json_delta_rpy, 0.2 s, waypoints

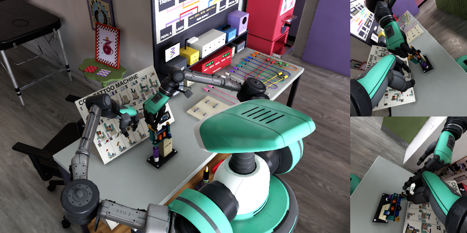R 464 -74 1112, 1 4 -100, 19 98 4, 0, tips 2 36 124, 28 57 126, 6 44 72, -10 41 64, -21 41 57. L 488 36 1141, 0 0 -100, -9 100 0, 12, tips 15 -28 124, 15 -66 126, 7 -43 74, -10 -41 66, -21 -39 59. Base. Camera -223 566 1950, 51 -56 -65, -74 -67 0

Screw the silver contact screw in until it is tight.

{"right": {"thumb": {"thumb_x": 7.0, "thumb_y": 9.0, "thumb_z": -1.0}, "index": {"index_x": -5.0, "index_y": -9.0, "index_z": -2.0}, "middle": {"middle_x": 0.0, "middle_y": -0.1, "middle_z": -0.9}, "ring": {"ring_x": -0.1, "ring_y": 0.0, "ring_z": -0.4}, "little": {"little_x": 0.4, "little_y": 0.1, "little_z": 0.1}}, "left": {"position": {"x": -0.1, "y": -0.1, "z": 0.0}, "thumb": {"thumb_x": -0.1, "thumb_y": -0.1, "thumb_z": 0.0}, "index": {"index_x": -0.1, "index_y": 0.3, "index_z": 0.0}, "middle": {"middle_x": -0.1, "middle_y": -0.1, "middle_z": 0.2}, "ring": {"ring_x": 0.0, "ring_y": 0.0, "ring_z": 0.1}, "little": {"little_x": 0.3, "little_y": 0.0, "little_z": 0.0}}, "base": {"forward": 0.0, "left": 0.1, "turn_left": 0.0}}
